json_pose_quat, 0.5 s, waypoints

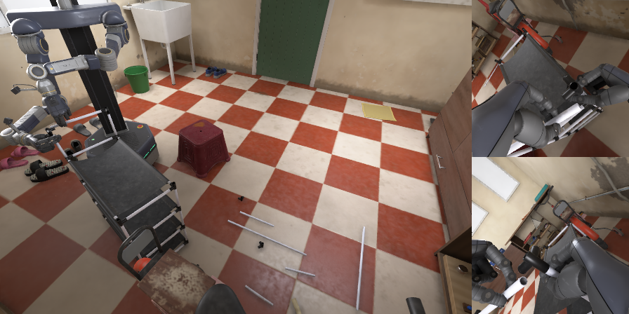R 532 -237 695, 9 100 -1, 100 -9 -3, 0, tips 16 43 123, 25 48 125, 7 46 123, -10 40 59, -21 40 54. L 495 -197 744, -25 -2 -97, -95 -17 25, 6, tips 15 -33 124, 23 -55 125, 8 -55 125, -10 -43 56, -22 -42 51. Base. Camera 1741 47 1392, -64 38 -67, 50 86 1
{"right": {"position": [0.532, -0.237, 0.695], "rotation": [0.480, -0.533, -0.473, -0.513], "gripper": 0.000, "thumb": [0.016, 0.043, 0.123], "index": [0.025, 0.048, 0.125], "middle": [0.007, 0.046, 0.123], "ring": [-0.010, 0.040, 0.059], "little": [-0.021, 0.040, 0.054]}, "left": {"position": [0.495, -0.197, 0.744], "rotation": [0.089, 0.761, -0.636, -0.087], "gripper": 0.006, "thumb": [0.015, -0.033, 0.124], "index": [0.023, -0.055, 0.125], "middle": [0.008, -0.055, 0.125], "ring": [-0.010, -0.043, 0.056], "little": [-0.022, -0.042, 0.051]}, "base": [0.000, 0.000, 0.000]}

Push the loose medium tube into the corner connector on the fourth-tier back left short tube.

{"right": {"position": [0.536, -0.249, 0.695], "rotation": [0.479, -0.532, -0.473, -0.513], "thumb": [0.019, 0.070, 0.108], "index": [0.018, 0.033, 0.117], "middle": [0.004, 0.036, 0.116], "ring": [-0.010, 0.041, 0.057], "little": [-0.021, 0.041, 0.052]}, "left": {"position": [0.498, -0.186, 0.744], "rotation": [0.092, 0.772, -0.623, -0.085], "gripper": 0.000, "thumb": [0.019, -0.063, 0.111], "index": [0.020, -0.039, 0.118], "middle": [0.005, -0.042, 0.117], "ring": [-0.011, -0.044, 0.055], "little": [-0.021, -0.041, 0.051]}}
